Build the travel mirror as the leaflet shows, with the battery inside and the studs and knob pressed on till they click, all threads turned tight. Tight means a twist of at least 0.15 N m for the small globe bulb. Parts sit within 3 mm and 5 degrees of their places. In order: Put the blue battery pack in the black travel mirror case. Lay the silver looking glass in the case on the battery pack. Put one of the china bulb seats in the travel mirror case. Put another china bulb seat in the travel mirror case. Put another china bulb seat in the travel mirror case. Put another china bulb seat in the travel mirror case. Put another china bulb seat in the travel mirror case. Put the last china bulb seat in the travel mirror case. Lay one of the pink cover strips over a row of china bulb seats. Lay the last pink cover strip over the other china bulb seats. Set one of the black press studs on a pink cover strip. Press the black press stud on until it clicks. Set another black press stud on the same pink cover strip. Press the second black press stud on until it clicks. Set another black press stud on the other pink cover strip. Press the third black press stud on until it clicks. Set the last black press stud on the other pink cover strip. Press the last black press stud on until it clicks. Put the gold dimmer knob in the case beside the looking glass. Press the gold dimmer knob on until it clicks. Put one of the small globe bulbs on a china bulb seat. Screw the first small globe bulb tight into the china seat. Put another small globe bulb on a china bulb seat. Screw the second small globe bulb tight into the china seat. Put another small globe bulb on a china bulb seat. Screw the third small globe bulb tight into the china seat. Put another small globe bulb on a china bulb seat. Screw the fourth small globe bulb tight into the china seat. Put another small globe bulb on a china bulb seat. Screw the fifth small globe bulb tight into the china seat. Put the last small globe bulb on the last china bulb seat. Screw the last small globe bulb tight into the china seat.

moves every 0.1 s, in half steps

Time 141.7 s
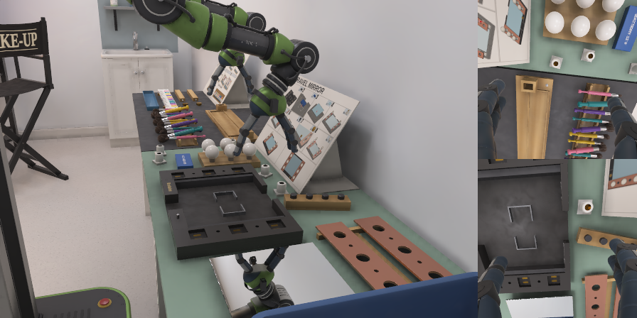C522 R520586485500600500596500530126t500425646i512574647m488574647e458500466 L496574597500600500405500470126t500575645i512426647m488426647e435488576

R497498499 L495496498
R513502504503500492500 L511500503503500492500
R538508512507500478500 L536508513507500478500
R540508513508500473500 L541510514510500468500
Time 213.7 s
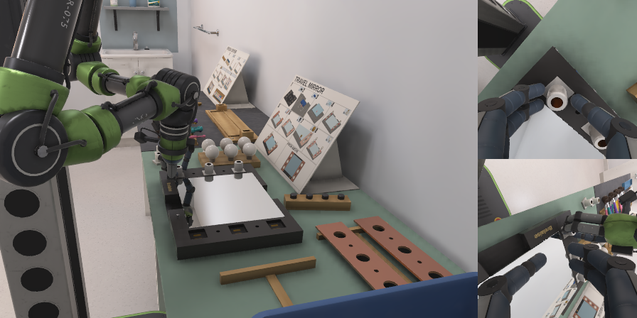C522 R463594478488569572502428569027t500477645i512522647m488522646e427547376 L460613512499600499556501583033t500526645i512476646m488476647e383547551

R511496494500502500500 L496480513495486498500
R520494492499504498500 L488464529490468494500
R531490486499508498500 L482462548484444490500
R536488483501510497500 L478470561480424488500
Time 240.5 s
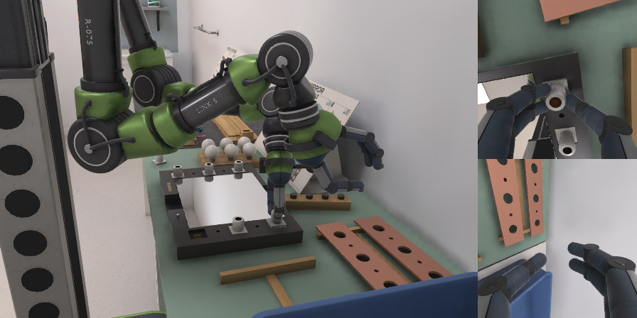C522 R554566402580557516551420530027t500477645i512522647m488522646e444559418 L525611447502600504498504400016t500517645i512484647m488484646e449553506

L496510502
L496510502
L498512501t500487495
hold
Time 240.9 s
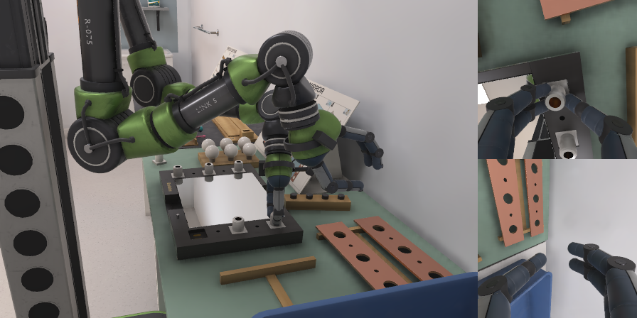C522 R554566403580557516551420530027t500477645i512522647m488522646e444559418 L525613447502600504498504400016t500516645i512483647m488484646e449553506

Lt500489496i500513495m500510496
hold
Lt500491497i500512496m500509497
Li500511496m500508497
Lt500493498i500508497m500506498
Lt500497499i500503499m500502499
Lt500501500i500499500m500499500
Lt500502500i500498500m500498500
Lt500503500i500497500m500497500
Lt500504500i500496500m500496500
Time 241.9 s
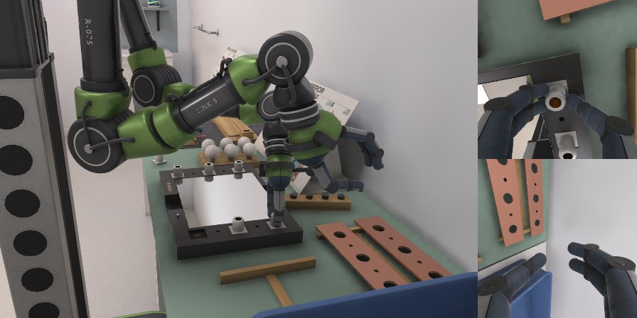C522 R554566402580557516551420530027t500477645i512522647m488522646e444559418 L525613447502600504498504400021t500519645i512481647m488481646e449553506

Lt500506500i500493499m500494500
Li500495499
hold
Li500499500
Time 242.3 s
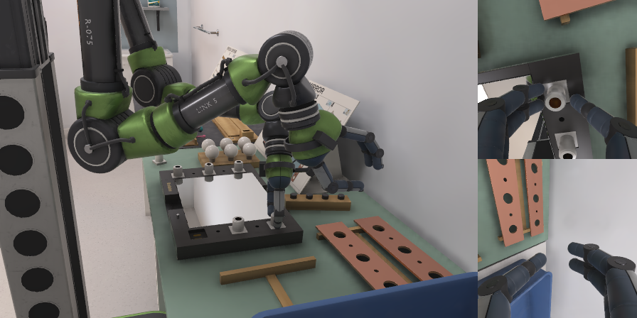C522 R554566402580557516551420530027t500477645i512522647m488522646e444559418 L525613447502600504498504400032t500525645i512475646m488476646e449553506

L496494502
L496476502
L496454502
L498438501
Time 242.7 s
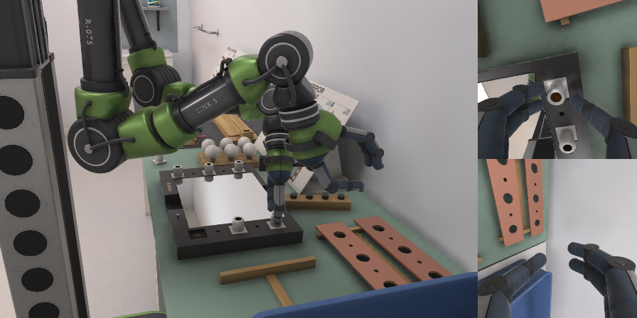C522 R554566402580557516551420530027t500477645i512522647m488522646e444559418 L525609447503600504498504400033t500525645i512475646m488475646e449553506

L498434501
L498440501
L498452501
L498470501
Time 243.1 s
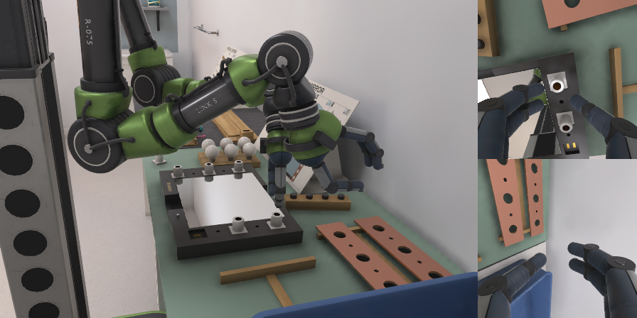C522 R554566402580557516551420530027t500477645i512522647m488522646e444559418 L525599447503600504498504400033t500525645i512475646m488475646e449553506

hold
L498494501
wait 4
L496498502
hold
hold
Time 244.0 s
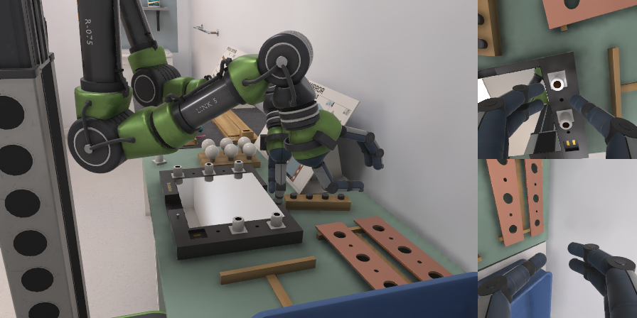C522 R554566402580557516551420530027t500477645i512522647m488522646e444559418 L525598447502600504498504400033t500525645i512475646m488475646e449553505

hold
R498494501 L499494503
R498480501e500482500 L499482503e500482500
R498464501e500466500 L498466501e500466500
R496456502e498454501 L498456501e500454500
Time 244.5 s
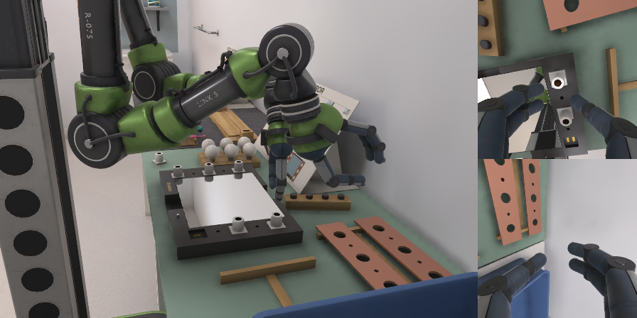C522 R554562402580557516551420530027t500477645i512522647m488522646e444557418 L525594447503600504498504400033t500525645i512475646m488475646e449551505

R496462502e498460501 L496462502e500460500
R496476502e500474500 L496476502e500474500
hold
hold
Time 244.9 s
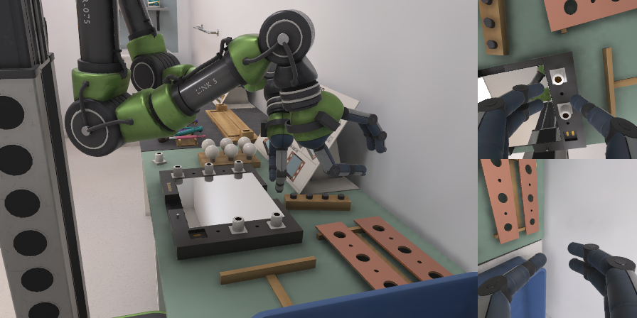C522 R554559402580557516551420530027t500477645i512522647m488522646e444551418 L525591447502600504498504400033t500525645i512475646m488475646e449545505

hold
B500499500
B500492500
B500481501
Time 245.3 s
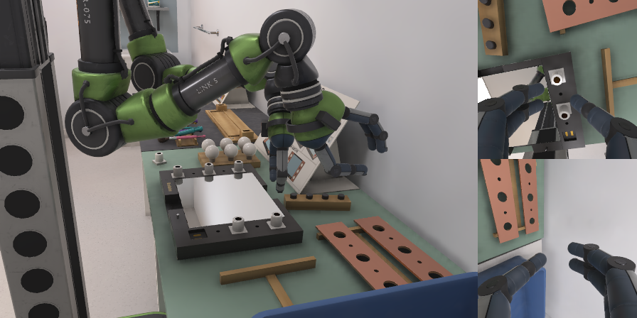C522 R554558401580557516551420530027t500477645i512522647m488522646e444551417 L525590446503600503498503400033t500525645i512475646m488475646e450546504

B500473501
B500476501
B500487500
hold
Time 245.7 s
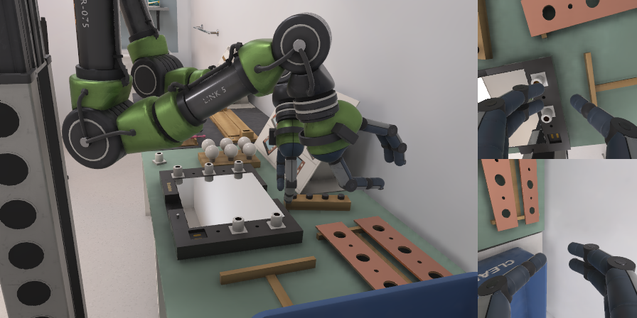C522 R558559391580557517551419529027t500477645i512522647m488522646e447551408 L528591435502600505498505400033t500525645i512475646m488475646e452545496

hold
hold
hold
hold
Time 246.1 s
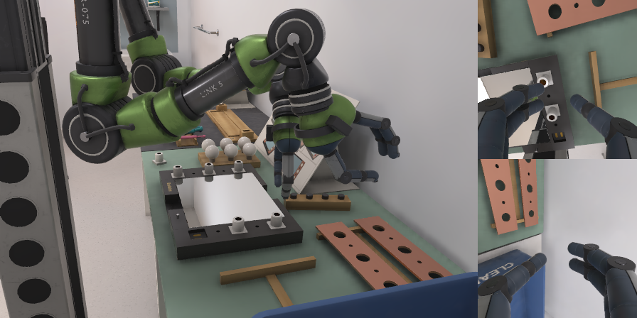C522 R557558395580557516551420531027t500477645i512522647m488522646e446551408 L527590439503600503498503400033t500525645i512475646m488475646e452546496

hold
hold
hold
hold
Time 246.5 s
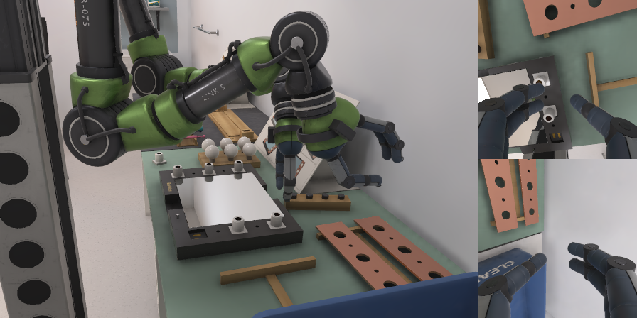C522 R557559393580557517551420530027t500477645i512522647m488522646e447551408 L528591437502600504498504400033t500525645i512475646m488475646e452545496

hold
hold
hold
L483500523500496500500
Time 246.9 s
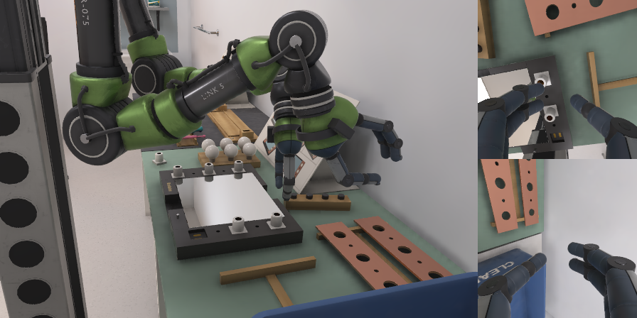C522 R557559393580557517551420530027t500477645i512522647m488522646e446551408 L527591438502600504498504400033t500525645i512475646m488475646e452546496

L466502552500492500500
L445506585500486500500
L431506606499480498500
L422508622500476500500
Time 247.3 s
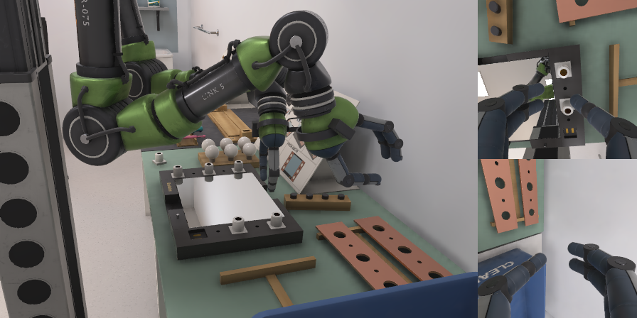C522 R557559393580557517551420530027t500477645i512522647m488522646e446551408 L519592452503600503507503400033t500525645i512475646m488475646e442549503

L419506635500472500500
L421506643500468500500
L424504648500466500500
L429504650500464500500
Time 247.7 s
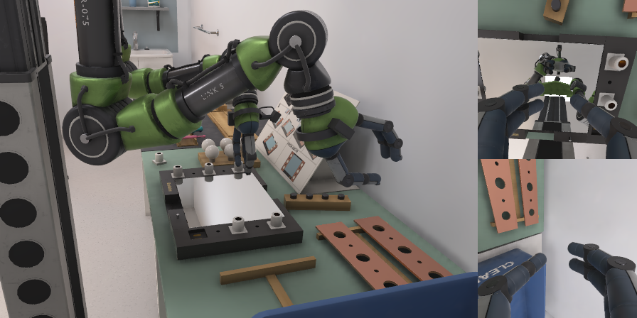C522 R557559393580557517551420530027t500477645i512522647m488522646e447551408 L505593476502600503526502403033t500525645i512475646m488475646e420552513

L435502651500462500500
L440502653500460500500
L444500656500460500500
L447500657500460500500
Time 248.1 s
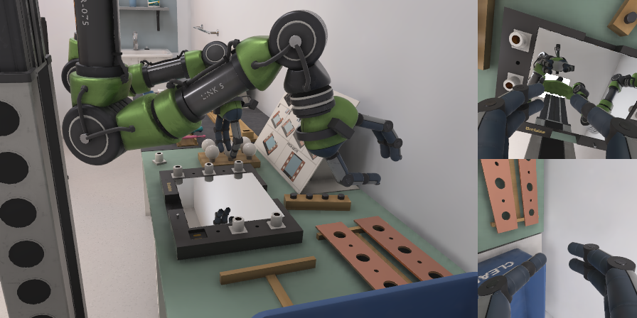C522 R557558393580557517551420530027t500477645i512522647m488522646e447551408 L497593499502600502544501410033t500525645i512475646m488475646e403549512

L449498657501458502500
L452498658501458502500
L453498660503458501500
L453500660503458501500
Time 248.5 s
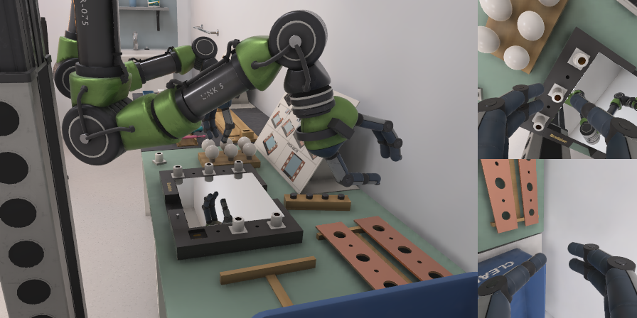C522 R557558393580557517551420530027t500477645i512522647m488522646e447551408 L487592529501600501567500426033t500525645i512475646m488475646e400548501

L450500659501458502500
L446500659501460502500
L439502656501462502500
L422506645501462502500
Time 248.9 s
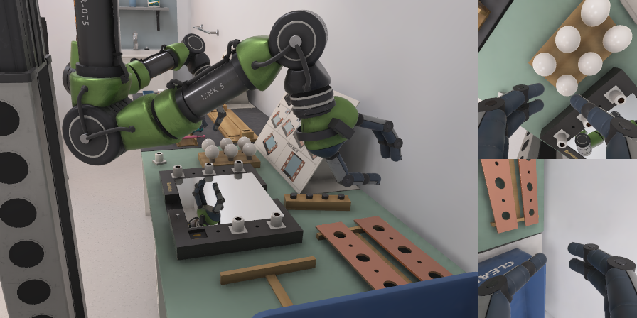C522 R557558393580557517551420530027t500477645i512522647m488522646e447551408 L478593555501600500583500444033t500525645i512475646m488475646e410549497

L403514625501462502500
L379524575501464502500
L364532521501468502500
L364536469501472502500
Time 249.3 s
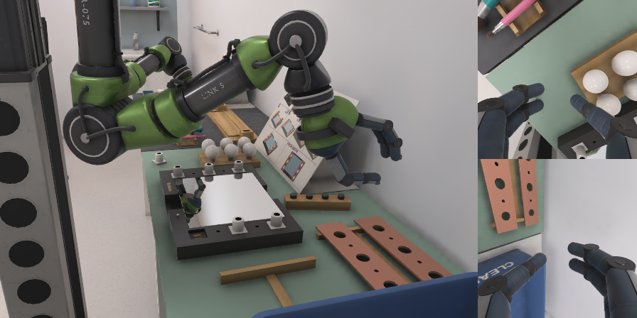C522 R557558394580557517551420530027t500477645i512522647m488522646e447551408 L458597567501600500592499462033t500525645i512475646m488475646e416549493

L378538444501474502500
L400538439501480502500
L419540445501484502500
L443542460501490502500
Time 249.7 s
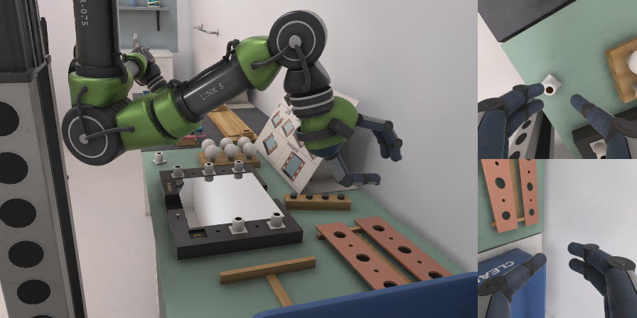C522 R557558393580557517551420530027t500477645i512522647m488522646e447551408 L441603557501600500596499473033t500525645i512475646m488475646e422545477

L459540474
L477528487
L488516495
hold
